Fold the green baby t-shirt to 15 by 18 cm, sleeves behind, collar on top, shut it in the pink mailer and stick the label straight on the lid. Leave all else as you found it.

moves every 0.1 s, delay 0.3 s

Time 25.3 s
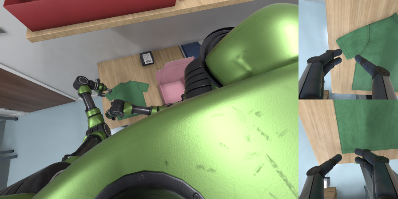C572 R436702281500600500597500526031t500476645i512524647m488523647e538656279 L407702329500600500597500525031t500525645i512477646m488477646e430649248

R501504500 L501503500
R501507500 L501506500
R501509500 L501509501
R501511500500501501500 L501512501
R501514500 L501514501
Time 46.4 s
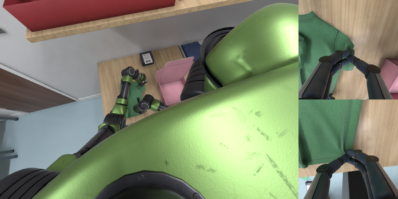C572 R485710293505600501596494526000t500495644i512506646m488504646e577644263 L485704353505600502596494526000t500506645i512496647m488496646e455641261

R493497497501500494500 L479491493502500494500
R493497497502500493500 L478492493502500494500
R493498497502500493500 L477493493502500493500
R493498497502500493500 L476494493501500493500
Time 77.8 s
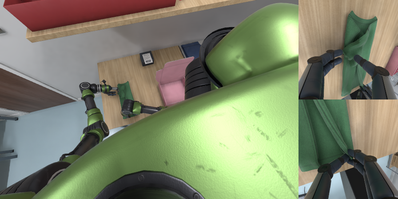C572 R468711289532594509591466523000t500495646i512505648m488502646e551654277 L425708336543590511587456523030t500524645i512477646m488477646e427647251

L506510500498500509500
L506508500499500507500
L504506500499500505500
L502504500
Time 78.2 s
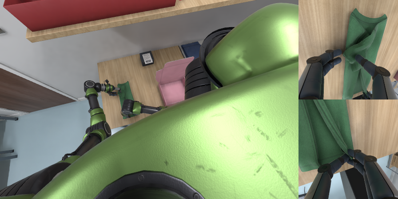C572 R468711289532594509591466523000t500495646i512505648m488502646e551654277 L427712336530595508592469524033t500526646i512476646m488476647e430648251

hold
L500500500500500501500
Lm500499500
L501500499
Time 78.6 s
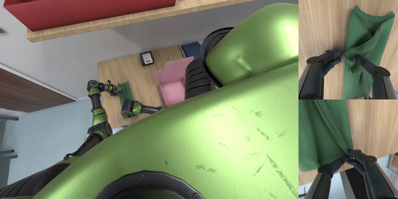C572 R468711289532594509591466523000t500495646i512505648m488502646e551654277 L428715336524597506594475524033t500526646i512476646m488476647e431648250

Lt500495500i500504500m500504500
L499500498501500497500
L496500498502500494500t500495500i500505500m500505500
L494500498502500491500t500495500i500505500m500505500
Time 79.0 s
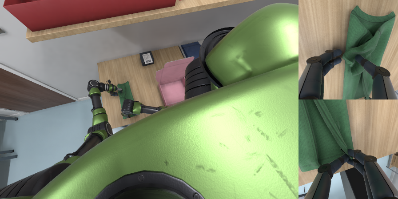C572 R468711289532594509591466523000t500495646i512505648m488502646e551654277 L428715336523597506594476524033t500526646i512476646m488476646e432648251

L494500498502500491500t500494500i500504500m500505500
L495500498502500491500t500494500i500504500m500505500
L495500498503500491500t500494500i500504500m500505500
L495500498503500491500t500494499i500504500m500505500
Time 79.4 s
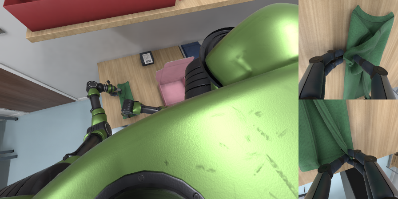C572 R468711289532594509591466523000t500495646i512505648m488502646e551654277 L427715336529595508592470524022t500520646i512481646m488481646e430648251

L495500498503500490500t500494499i500504500m500505500
L495500498503500490500t500495500i500504500m500505500
L494501497502500490500t500496500i500504500m500505500
L494502498502500490500t500495500i500504500m500505500
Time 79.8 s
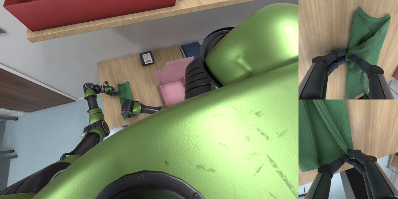C572 R468711289532594509591466523000t500495646i512505648m488502646e551654277 L425715336540591510588459523009t500513646i512486646m488487647e427646253

L495502498502500491500t500495500i500504500m500505500
L497501498502500494500t500494500i500504501m500506500
Lt500498499i500504500m500506499
Li500505500m500502499
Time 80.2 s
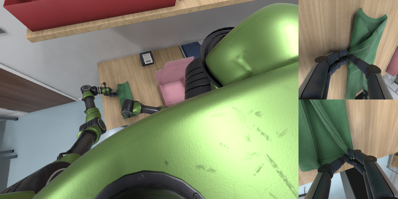C572 R468711289532594509591466523000t500495646i512505648m488502646e551654277 L424716335551585513582448522000t500508646i512491646m488492647e422644256

L501500499500500500500t500498498i500506499
Lt500495498i500502499m500503498
Lt500486494i500507496m500510496
Lt500478488i500514492m500517492
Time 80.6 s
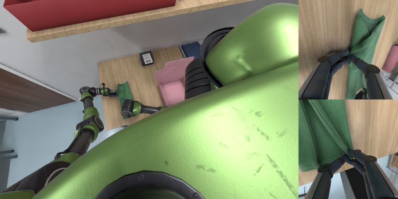C572 R468711289532594509591466523000t500495646i512505648m488502646e552654277 L423716335555582515579443521000t500509647i512494647m488495648e420642258

Lt500472483i500520489m500522488
Lt500473484
Li500519490m500521489
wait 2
L501497500
L502495500500500501500
L503491500500500502500
L503488500499500503500
L504485501499500504500
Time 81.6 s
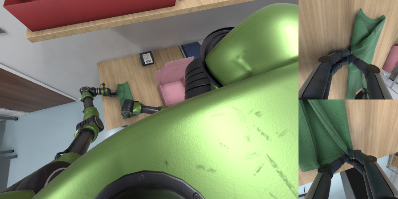C572 R468711289532594509591466523000t500495646i512505648m488502646e552654277 L423716335555582515579443521000t500507646i512495646m488496647e420642258

L506484501499500504500
L508482502499500505500
L509482502498500506500
L510483503498500507500
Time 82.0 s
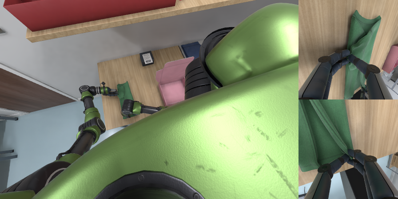C572 R468711289532594509591466523000t500495646i512505648m488502646e552654277 L424712335553584514581446521000t500507646i512495646m488496647e422644255

L511484503498500507500
L511486503499500506500
L510488503499500505500
L509491502499500503500
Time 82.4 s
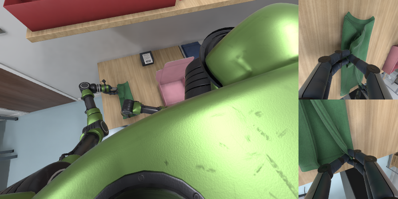C572 R468711289533594509591466523000t500495646i512505648m488502646e552654277 L426706336546588512585452522000t500507646i512495646m488496647e426647252

L507493501499500502500
hold
L502498500500500501500
hold
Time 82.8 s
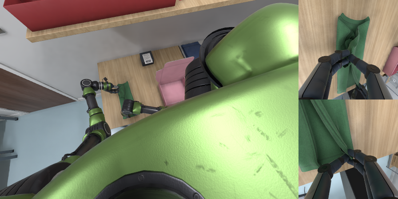C572 R468711289532594509591466523000t500495646i512505648m488502646e551654277 L429702337541591511588458523000t500507646i512495646m488496647e429648250

hold
L500499499
hold
hold
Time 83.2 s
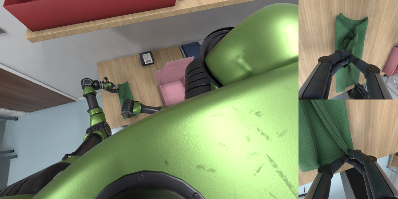C572 R468711289532594509591466523000t500495646i512505648m488502646e551654277 L430701338539591510588459523000t500507646i512495646m488496647e430648250

hold
L500499499
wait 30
R501499499 L502496500500500501500
R502498500500500501500 L505493501
R503496500499500503500 L508490502500500503500
R504495500499500505500 L510487502499500504500
R505494500499500506500 L513484504499500505500
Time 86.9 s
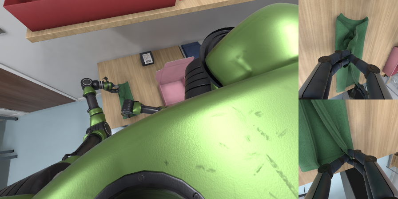C572 R468711289532594509591466523000t500495646i512505648m488502646e551654277 L430701338539591510588460523000t500507646i512495646m488496647e430648250

R505494501498500506500 L515482504499500505500
R506495501498500507500 L517482505499500505500
R506495501498500507500 L518484505498500506500
R507496501498500507500 L518487506498500506500
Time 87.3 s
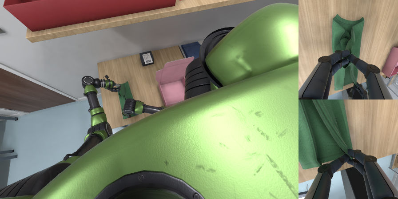C572 R469710289529595508592470524000t500495646i512505648m488502646e555654276 L433697339536593510590463524000t500507646i512495646m488496647e432648250

R506496501498500507500 L519489506498500506500
R507497501498500508500 L519491506499500506500
R507497501499500508500 L520492505499500506500
R508497501498500508500 L521493505499500506500
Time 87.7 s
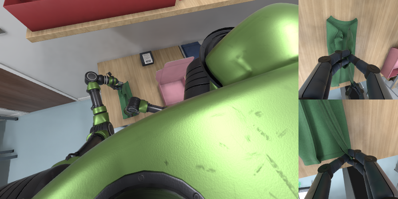C572 R471708290520598505595480524000t500495646i512505648m488502646e561652274 L439691341528596507593471524000t500507646i512495646m488496647e434648251

R508498501498500507500 L521494505499500506500
R508499501498500507500 L520495506499500506500
R507499501499500507500 L520496506498500506500
R507499501499500507500 L519498505498500505500
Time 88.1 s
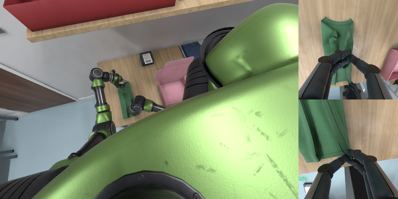C572 R476705289511599503596488526000t500495646i512505648m488502646e571648270 L448686341522597506594477526000t500507646i512495646m488496647e441646251

R506499501499500505500 L519500505499500505500
R506500501499500504500 L518503504499500504500
R506501500499500503500 L518505504499500504500
R507502500500500503500 L518508504499500504500
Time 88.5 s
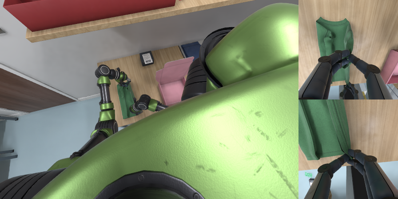C572 R479704290502600500597498526000t500496646i512505648m488502646e576645266 L456685344514599504596486526000t500507646i512495646m488496647e444645253

R506502500500500503500 L518510504499500505500
R506503501500500503500 L518513503499500505500
R506504500499500503500 L516515503500500505500
R505504500 L515515502500500504500
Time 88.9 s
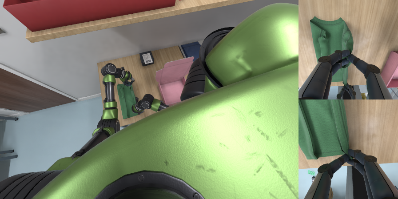C572 R481704291497600499597503526000t500496646i512505648m488502646e579644262 L462687346508600502596491526000t500507646i512495646m488496647e447644255

R504503500499500502500 L512514502500500503500
R503503500 L509511502500500502500
L506509501500500502500
R501501499500500501500 L504504500500500501500
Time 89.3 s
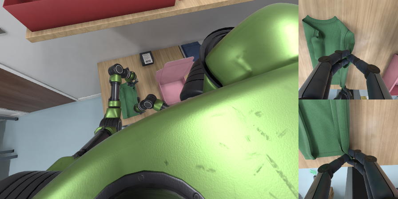C572 R483706291494600498596507526000t500496646i512505648m488502646e580642259 L468692348502600501596498526000t500507646i512495646m488496647e450644256

R501500499
hold
hold
hold
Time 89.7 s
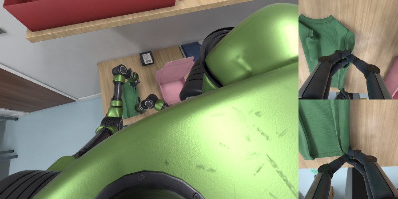C572 R483707291492600498596508526000t500496646i512505648m488502646e580642257 L470696348500600500596500526000t500507646i512495646m488496647e451643257

hold
R499499499501500499500 L499498499500500499500
R498499499501500498500 L497497498501500498500
R497497498501500496500 L495494498501500497500
R496497498501500495500 L493493497501500495500
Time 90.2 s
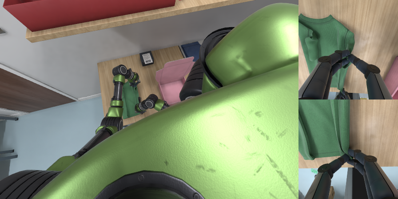C572 R484707292492600497596509526000t500496646i512505648m488502646e581641257 L471696348500600500596500526000t500507646i512495646m488496647e451643257

R495496497502500493500 L492492497502500494500
R494497498502500492500 L490493496502500492500
R494497497502500491500 L488494496502500492500
R493497497503500491500 L487495496502500492500
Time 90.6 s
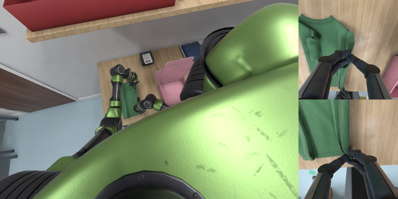C572 R483706291497600499596504526000t500496646i512505648m488502646e580642260 L469694348505600501596495526000t500507646i512495646m488496647e450644257

R493498497503500490500 L486497496502500492500
R492499497503500490500 L485499495503500492500
R492500497502500490500 L483502495502500492500
R491500496502500490500 L482503494502500491500
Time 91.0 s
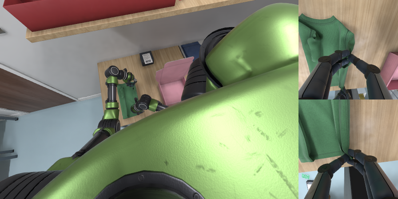C572 R481705291507600502596492526000t500496646i512505648m488502646e576645266 L465692347514599504595485526000t500507646i512495646m488496647e447645254

R491501496503500490500 L481505494502500491500
R491501496503500490500 L482506494502500491500
R491502497503500490500 L482507494502500492500
R491502497503500490500 L482508494502500492500
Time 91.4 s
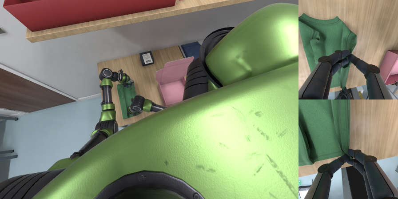C572 R478705290520598505594480526000t500496646i512505648m488502646e569648271 L460693346525597507593474526000t500507646i512495646m488496647e444645252

R492502497503500490500 L483509494503500492500
R492502497502500490500 L485510495503500491500
R493504497502500490500 L486511495503500491500
R493505497503500490500 L486513496502500491500
